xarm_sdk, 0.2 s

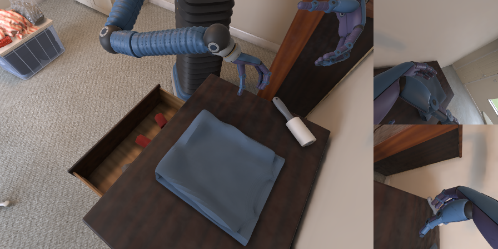R 789 8 444, 49 17 -85, -12 98 13, 65, tips 15 1 143, 23 81 142, 6 81 142, -10 82 137. L 878 50 734, 16 -98 -12, -89 -20 41, 116, tips 15 27 139, 23 -111 142, 6 -111 142, -11 -112 137. Camera 1244 -323 1007, -51 10 -85, 18 98 1
right.set_servo_cartesian([789.4, 7.7, 444.3, 171.2, 30.3, -177.5])
right.set_gripper_position(477)
right.move_thumb(14.8, 0.9, 143.0)
right.move_index(23.0, 81.1, 142.3)
right.move_middle(6.0, 81.2, 141.9)
right.move_ring(-10.4, 82.1, 137.4)
left.set_servo_cartesian([878.1, 49.8, 734.3, 107.0, -64.9, -6.0])
left.set_gripper_position(850)
left.move_thumb(15.1, 26.8, 138.8)
left.move_index(23.0, -110.9, 142.2)
left.move_middle(6.0, -110.8, 142.1)
left.move_ring(-10.5, -111.5, 137.5)

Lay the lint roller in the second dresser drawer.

right.set_servo_cartesian([807.9, 60.3, 445.7, 176.4, 30.3, -173.4])
right.move_thumb(15.3, 1.4, 142.8)
right.move_ring(-10.4, 82.3, 137.4)
left.set_servo_cartesian([877.9, 50.2, 734.4, 107.1, -64.9, -6.1])
